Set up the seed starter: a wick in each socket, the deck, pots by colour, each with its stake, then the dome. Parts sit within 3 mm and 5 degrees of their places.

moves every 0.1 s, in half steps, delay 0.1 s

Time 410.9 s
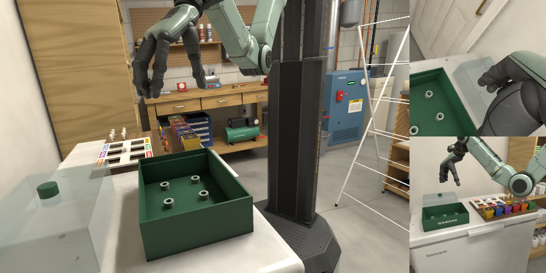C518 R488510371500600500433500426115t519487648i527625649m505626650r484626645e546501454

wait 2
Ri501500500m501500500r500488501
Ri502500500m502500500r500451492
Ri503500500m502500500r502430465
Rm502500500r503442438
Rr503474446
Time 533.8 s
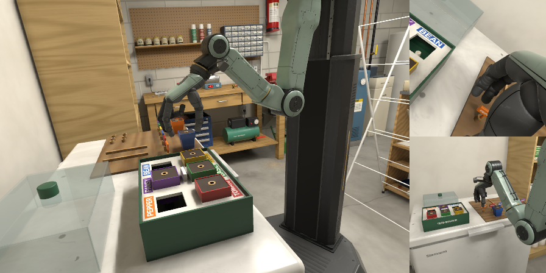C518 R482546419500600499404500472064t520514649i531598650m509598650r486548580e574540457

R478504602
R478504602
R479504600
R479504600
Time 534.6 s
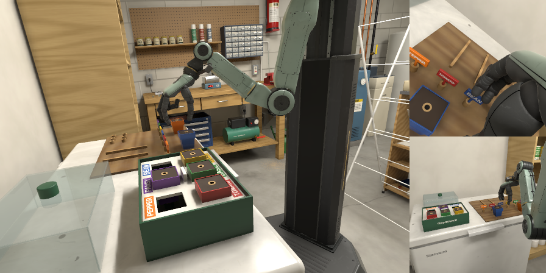C518 R473548464500600499404500472064t520514649i531598650m509598650r486548580e571540465

R479504600
R479506600
R480506594
R484508580
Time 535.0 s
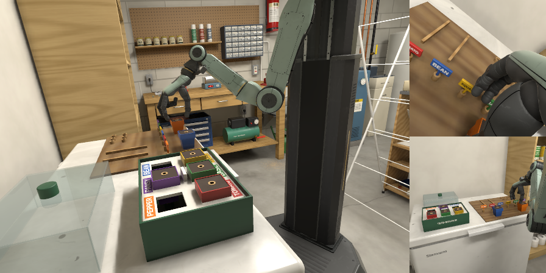C518 R468549486500600499404500472064t520514649i531598650m509598650r486548580e564538471

R489510554
R493510530
R497506512
hold
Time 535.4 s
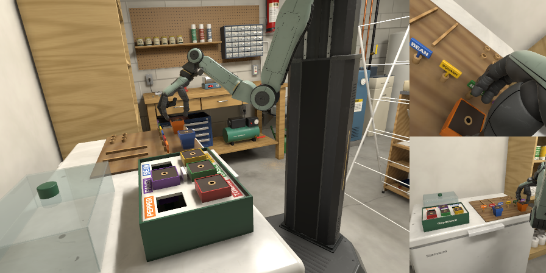C518 R466551497500600500404500472064t520514649i531598650m509598650r486548580e560536476

hold
hold
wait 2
R501500498
hold
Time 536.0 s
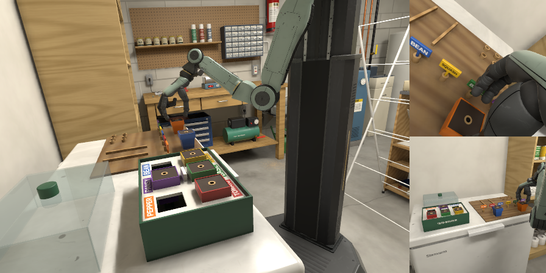C518 R466552497500600500404500473064t520514649i531598650m509598650r486548580e560537476

hold
hold
R502522501t500504500i500496500m500496500
R503542499t500505500i500495500m500495500
R503532499t500505500i500495500m500495500
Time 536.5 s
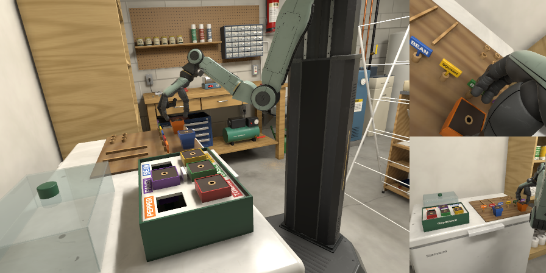C518 R466553497500600500404500472062t520515649i531597650m509597650r486548580e561537476

Rt500504500i500495500m500495500
Rt500504500i500495500m500495500
Rt500499500i500499500m500499500
Rt500503500i499499500m500499500r500500499
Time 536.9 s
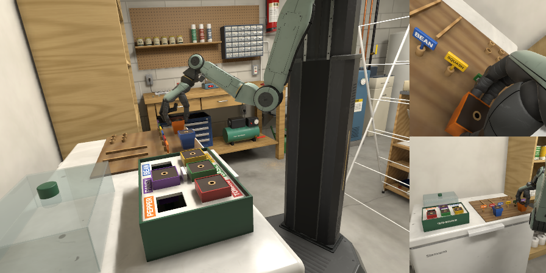C518 R466558497500600500404500473052t520519649i531591650m509591650r486548580e563537475

R500498500t500507499i499498499m500498499r500500496
R500494500
R500486500t500507499i500496499m500496499r500500496
R500470496i500496500r500500497
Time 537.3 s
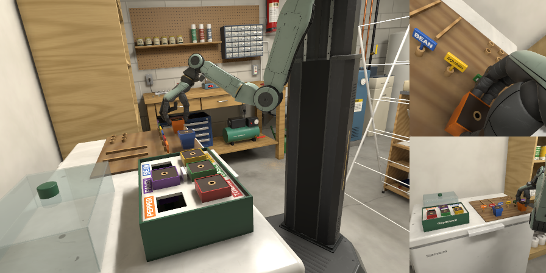C518 R466557497500600500404500473051t520520649i530591650m509591650r486549576e563537475

R501458487r500500497
R503450464r500501497
R506450439r500501497
R507456416
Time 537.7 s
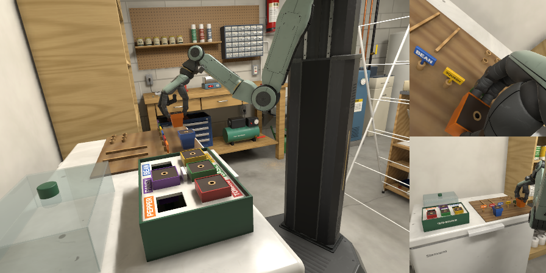C518 R467547492500600500404500473051t519520649i531590650m509590650r486549572e560537475

R509468401r500501498
R512478396
R513484394
R511488393
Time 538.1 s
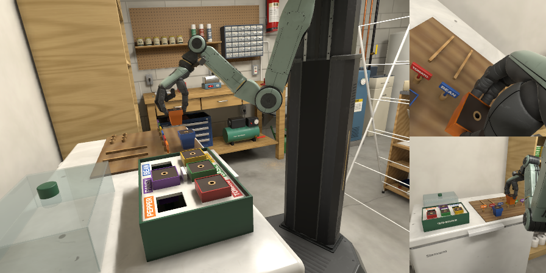C518 R469541470500600501404500473051t519520649i531590650m509590650r486550570e561538469

R510490395
R510492395
R511494393
R511492393
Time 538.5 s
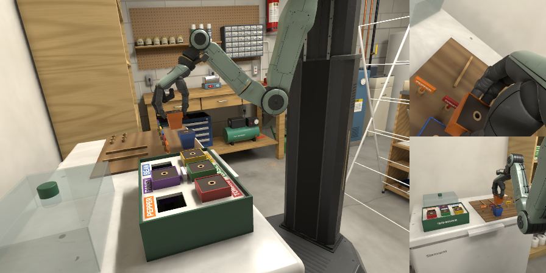C518 R471539446500600501404500473051t519520649i531590650m509590650r486550570e563538462

R511492393
R511492393
R510492395
R510492395
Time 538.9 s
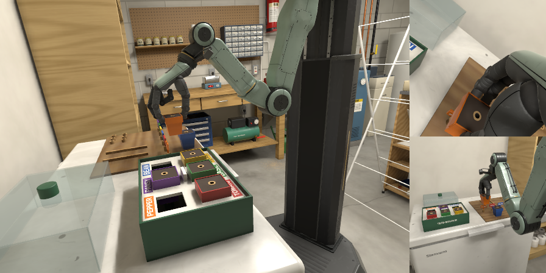C518 R474537423500600501404500473051t519520649i531590650m509590650r486550570e562538455

R511492393
R513492394
R510492395
R511492393
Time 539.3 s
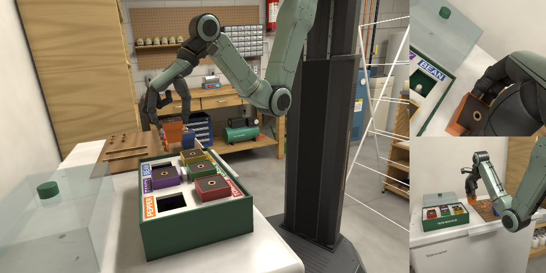C518 R476536399500600501404500473051t519520649i531590650m509590650r486550570e559536446

R511492393
R510492395
R510492395
R510494395
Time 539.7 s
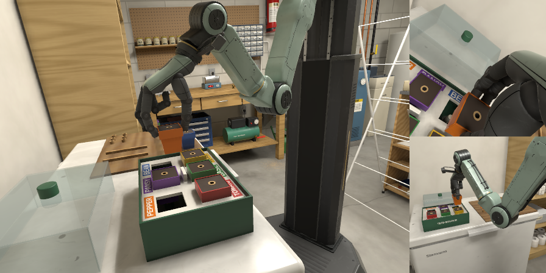C518 R478534376500600501404501473051t519520649i531590650m509590650r486550570e555532434

R513496394
R513498394
R510502395
R510514404
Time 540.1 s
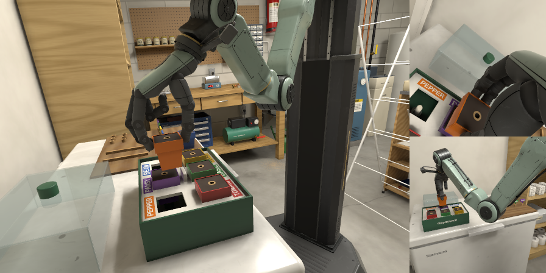C518 R481534352500600501404501473051t519520649i531590650m509590650r486550570e553526421

R508524418
R506532448
R502532477
R500520496
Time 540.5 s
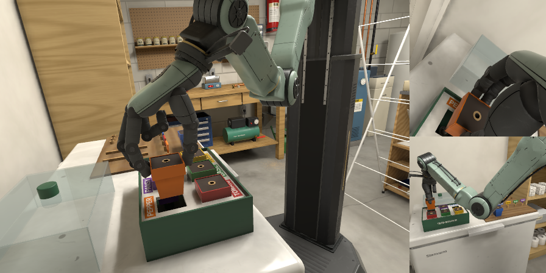C518 R483539337500600501404501473051t519520649i531590650m509590650r486550570e553521412

R499506502
hold
hold
hold
hold
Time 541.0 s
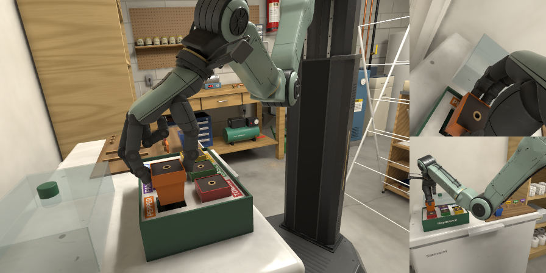C518 R483541336500600500404500473051t519520649i531590650m509590650r486550570e554522413

hold
R499498502
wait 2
R500500500
hold
R500506500t501507499m499497499
R498516499
R499526497
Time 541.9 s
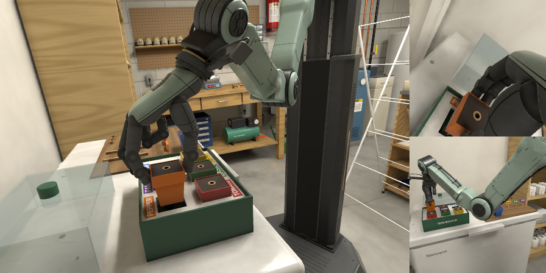C518 R482542337500600500404500473051t520520648i531590650m508590650r486550570e554522413

R499532497
R500532500
R500528500
R500524500
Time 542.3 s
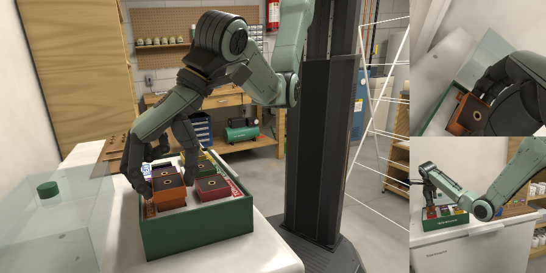C518 R482549336500600500404500473051t520520648i531590650m508590650r486550570e555523414

R502522501
R501516503
hold
R500500500
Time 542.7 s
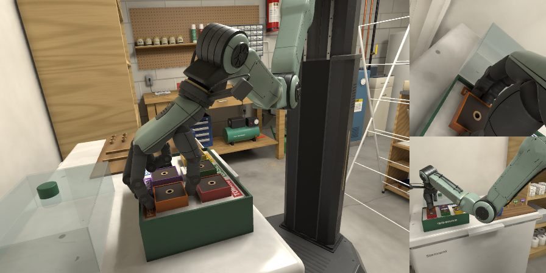C518 R482553336500600500404500472051t520520648i531590650m508590650r486550570e556524416

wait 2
R498500499t500503500i500498500m500498500
R498502499t500501500i500499500m500499500
Rt500499500i500501500m500501500
hold
Rt500499500i500502500m500502500
R502498501t500499500
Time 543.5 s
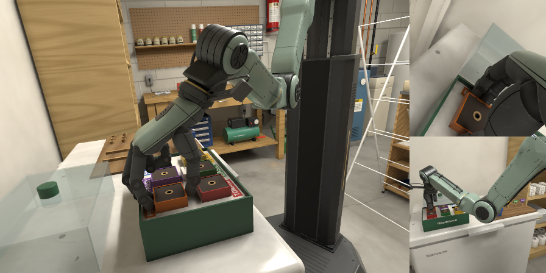C518 R482553336500600500404500473054t520518648i531592650m508592650r486550570e556524416

R502482501t500495500i500505500m500505500r500500501
R500466504t500496500i500505500m500505500r500499505
R500464520r500499506
R498474543r500499506
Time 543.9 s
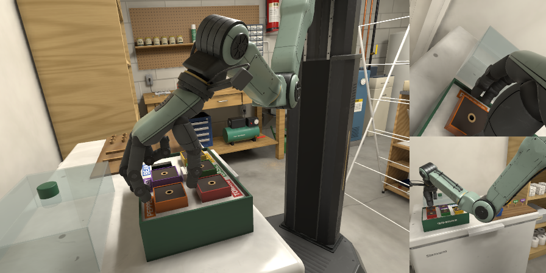C518 R482548337500600500404500473063t520515649i531597650m508597650r486550573e555524415

R498484572r500499505
R498490593
R499496605
R498500607r500500501
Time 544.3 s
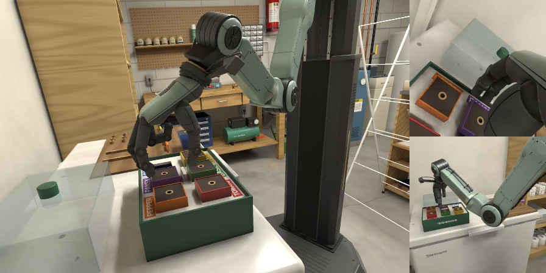C518 R482545354500600500404500472064t520514649i531597650m508597650r486548579e557529423

R498504607
R498506607
R499506605
R499506605
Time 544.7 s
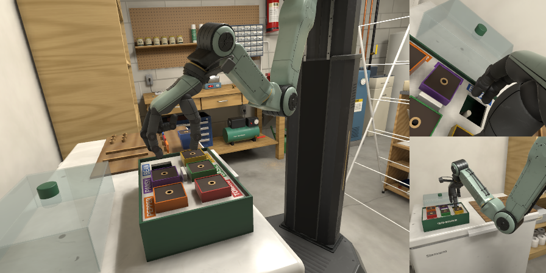C518 R482546377500600499404500472064t520514649i531597650m508597650r486548580e562535438

R498506607
R498506607
R499506605
R499506605
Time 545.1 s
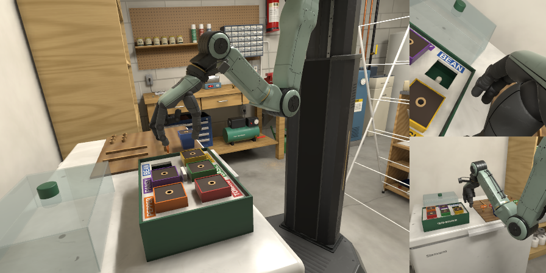C518 R481547401500600499404500472064t520514649i531597650m508597650r486548580e568539450

R499506605
R497506604
R496508606
R499508605
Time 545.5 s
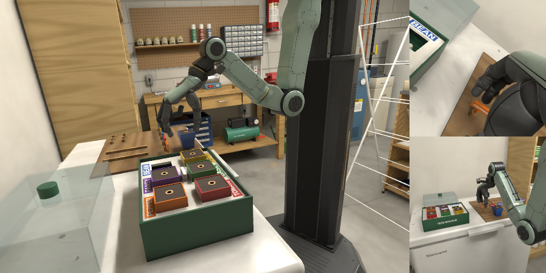C518 R481548424500600499404500472064t520514649i531597650m508597650r486548580e575540458

R500510597
R499510585
R498512558
R499512532
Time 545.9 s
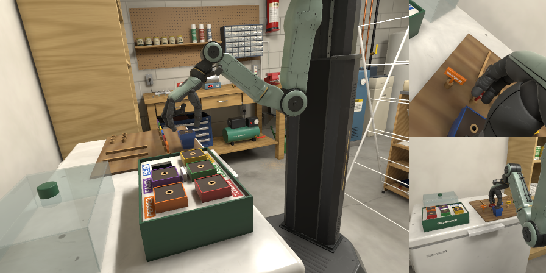C518 R481550444500600499404500472064t520514649i531597650m508597650r486548580e579541461

R499508513
hold
R501500498
hold
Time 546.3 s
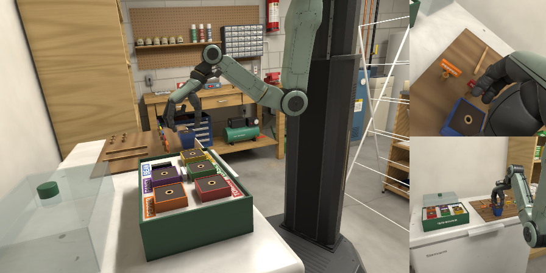C518 R481552447500600500404500472064t520514649i531597650m508597650r486548580e580541462

hold
hold
R500522500t500504500i500496500m500497500
R500542500t500505500i500495500m500495500
R502532501t500505500i500495500m500495500
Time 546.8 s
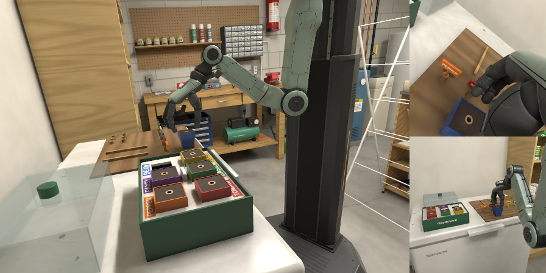C518 R481553447500600500404500473062t520515649i531597650m508597650r486548580e581541462

Rt500504500i500495500m500495500
Rt500504500i500495500m500495500
Rt500499500i500499500m500495500
Rt500503500i500499500m500499500
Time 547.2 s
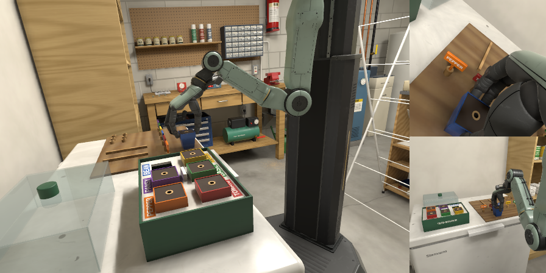C518 R481557447500600500404500473052t520519649i531591650m508591650r486548580e584541462

Rt500507499i500498499m500499499r500500497
R500494500t500508499i500497499r500500496
R499486497t500508499i500496499m500497499
R498476495r500500497
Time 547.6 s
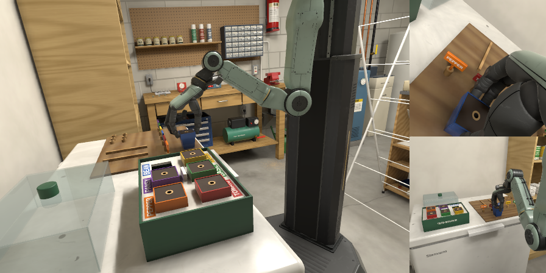C518 R481557447500600500404500473051t520520648i531590650m508591650r486549577e584541462

R497468488r500500497
R494462464r500500497
R493460438i499496500r500501497
R490462419
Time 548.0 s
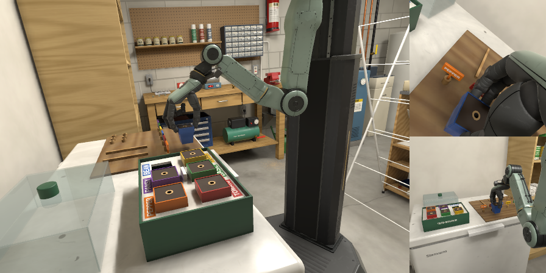C518 R480551443500600500404500473051t519520648i531590650m508591650r486549573e579541461

R488468409r500501498
R486472404
R487474402r500501498
R488476405
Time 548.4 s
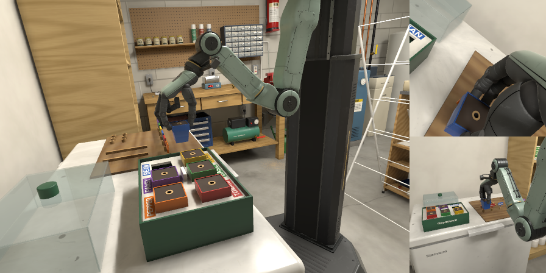C518 R478543424500600501404500473051t519520648i531590650m508591650r486550571e569539456

R488478405
R487478402
R487480402
R487484402
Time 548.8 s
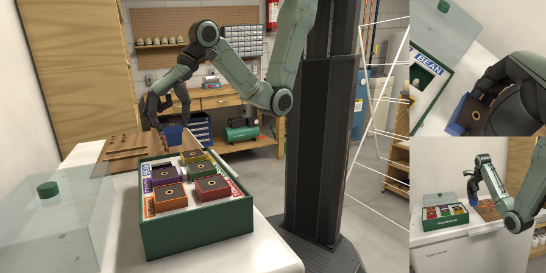C518 R475538402500600501404501473051t519520648i531590650m508591650r486551569e560536447

R488490405
R490500414
R491510428
R494520455
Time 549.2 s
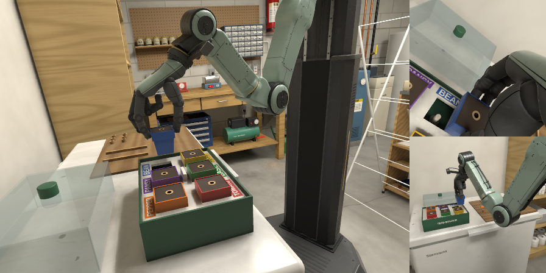C518 R472537381501600501404501473051t519520648i531590650m508591650r486551569e553532436

R497524481
R500516496
hold
hold
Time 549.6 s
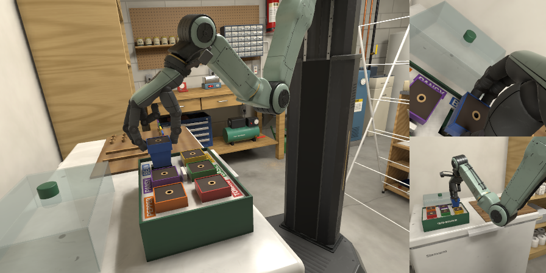C518 R471541375500600500404500473051t519520648i531590650m508591650r486551569e553531433

R499510502
R499522502497500501500
R499530502
R499534502
